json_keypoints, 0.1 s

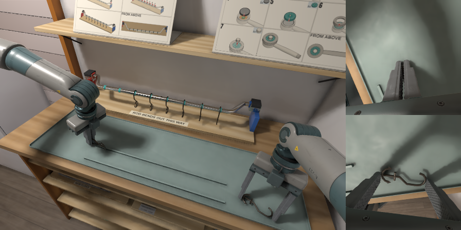R 586 -474 27, -24 5 -97, -21 -98 0, 96. L 541 181 28, 2 24 -97, 99 -10 0, 4. Base. Camera 213 -340 599, 71 33 -63, 45 -89 3
{"right": {"points": [614.9, -480.7, 142.9, 598.2, -417.7, 26.6, 574.1, -531.2, 26.5]}, "left": {"points": [538.1, 152.4, 144.0, 552.9, 180.0, 27.5, 528.7, 182.4, 27.5]}, "base": [0.0, 0.0, 0.000]}

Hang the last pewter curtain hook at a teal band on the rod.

{"right": {"points": [622.5, -440.0, 174.4, 606.5, -383.3, 57.2, 583.1, -486.8, 58.4]}, "left": {"points": [555.0, 160.3, 171.3, 565.2, 188.7, 54.7, 545.3, 186.8, 54.3]}, "base": [0.1, 0.0, 0.000]}
